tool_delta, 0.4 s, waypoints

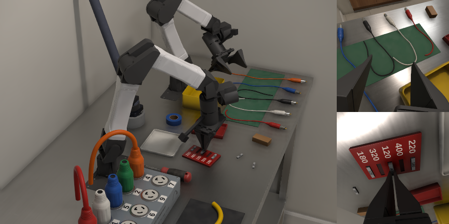R 128 1084 1534, 10 98 18, -83 -2 56, 5. L 275 998 1946, 50 59 -63, -81 8 -58, 75. Camera 1111, 0 52 85, 100 -1 0

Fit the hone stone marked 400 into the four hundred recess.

R494513489509500498498
